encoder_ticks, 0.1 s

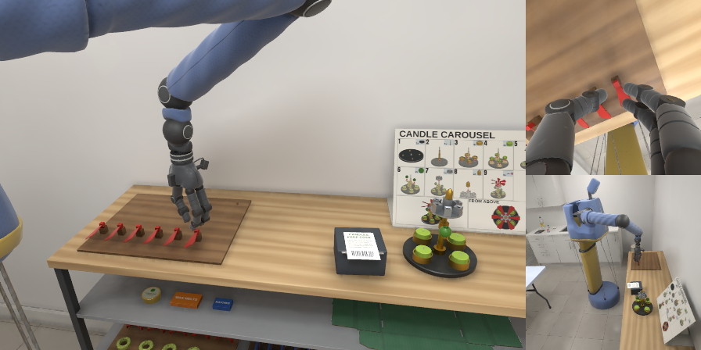R joints 94 23 -125 111 -58 -8 -80, 638 -73 87, 1 0 -100, -27 -96 0, 25, tips 0 -22 177, 15 26 178, -15 27 178. Torso joints 902. Base. Camera -92 -703 638, 80 43 -41, 45 -89 -5
3122,2313,631,3311,1391,1957,1137,25,0,-22,177,15,26,178,-15,27,178,902,0,0,2048

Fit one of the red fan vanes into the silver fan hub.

3122,2313,631,3311,1391,1957,1137,25,0,-18,177,15,26,178,-15,33,179,902,0,0,2048
